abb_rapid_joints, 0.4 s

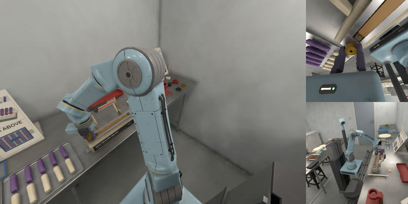R joints 31 15 52 119 -33 62 -130, 436 86 86, 0 -1 -100, -60 -80 1, 27. Torso joints 400. Base. Camera -1 121 550, 53 -58 -62, -74 -68 0
MoveAbsJ [31.1,15.4,52.2,118.9,-32.7,61.6,-129.6], vmax, fine, tool0;
g_MoveTo 26.5;
Set_torso [400.3];
Set_base [0.0,0.0,0.0];

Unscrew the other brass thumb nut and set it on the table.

MoveAbsJ [31.6,14.8,52.6,117.0,-32.2,64.3,-131.7], vmax, fine, tool0;
g_MoveTo 0.0;
